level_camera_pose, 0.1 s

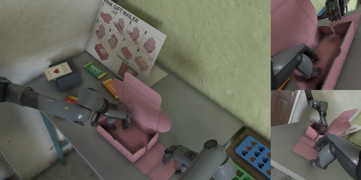R 136 997 488, -28 96 9, -66 -26 70, 41, tips 16 18 124, 26 76 125, 6 76 124, -15 76 121. L -70 1006 673, -1 100 -1, -97 -1 -26, 25, tips 16 -26 123, 25 -67 124, 6 -67 124, -15 -70 121. Base. Camera 1024, 0 75 66, 100 0 0
R534749372472596509434474570041t500500500i500500500m500500500r500500500 L483751418499600499403499474025t500500500i500500500m500500500r500500500 B500500500

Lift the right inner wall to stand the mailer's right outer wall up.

R534751372472596509434474570041m500499500r500499500 L481756418496600499403496474023t501498500i500502500m500499501
